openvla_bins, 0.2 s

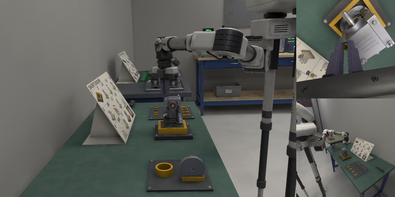R 80 -26 1281, 4 97 23, 85 9 -52, 9. Base. Camera 1290, -4 -97 -23

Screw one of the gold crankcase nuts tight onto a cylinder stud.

128 128 128 131 210 147 16 128 128 128
